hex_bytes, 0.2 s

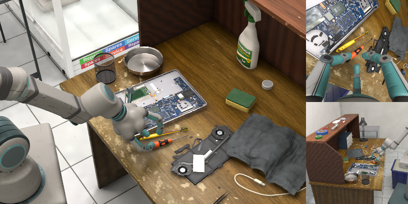R -40 1297 1109, 53 83 18, 68 -28 -67, 37, tips 0 -28 179, 24 14 179, -24 14 179. Camera 1361, -2 71 70, 100 3 0

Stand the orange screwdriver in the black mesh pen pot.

7DE7F39258078017F4CC1800800800800800800800800800
